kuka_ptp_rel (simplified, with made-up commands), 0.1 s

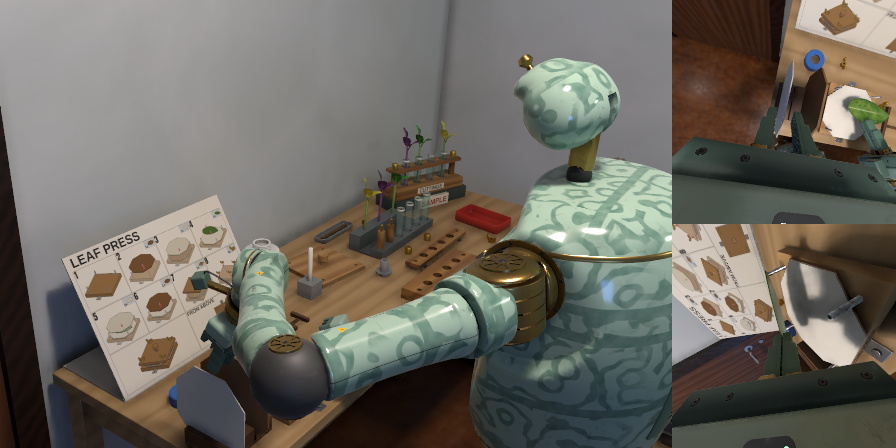R joints 45 9 -85 89 -6 -65 17, 499 95 903, 83 39 -40, -43 -1 -90, 0. L joints 84 69 -87 118 88 -83 -102, 481 326 1028, 41 0 -91, 1 -100 0, 22. Torso joints 387. Base. Camera -243 1082 1759, 51 -75 -42, -82 -57 4

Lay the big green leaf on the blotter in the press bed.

R: PTP_REL {A1 -0.70, A2 -1.23, A3 -0.09, A4 -1.58, A5 -1.02, A6 0.09, A7 0.61}
R: GRIP(0.0)
